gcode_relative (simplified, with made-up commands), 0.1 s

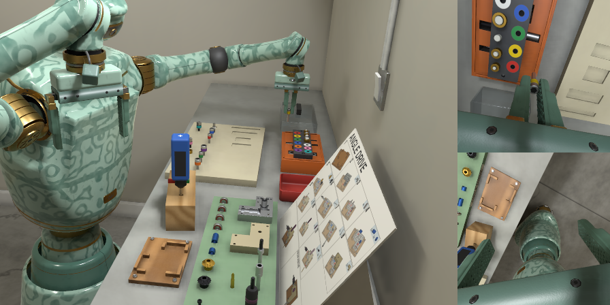R 378 -316 312, 1 0 -100, -53 -85 0, 110. L 520 502 146, -1 0 -100, -96 -29 1, 11. Base. Camera 904 -939 631, -35 85 -40, 92 40 4

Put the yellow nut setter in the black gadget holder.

T2 G91 G1 X9.5 Y-1.2 Z-6.7 A0.0 B0.0 C0.0 S0.0
